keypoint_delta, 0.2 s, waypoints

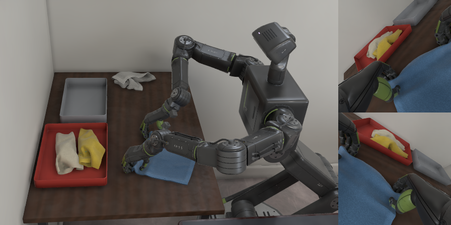R -7 1119 1460, 0 100 -10, -99 1 10, 19, tips 16 35 122, 21 67 125, 4 71 124, -13 72 122, -28 73 110. L -58 1120 1265, 5 99 10, 95 -2 -31, 22, tips 16 -33 122, 21 -68 124, 4 -71 124, -13 -72 122, -28 -73 110. Base. Camera 1935, 3 56 83, 100 -6 0

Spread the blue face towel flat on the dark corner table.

R500500500523501497479501502t499483503i500508501m500503501r500503500l500503500 L501501500519500493481501506t499516503i500493501m500496502r500496500l501496500 B500500500
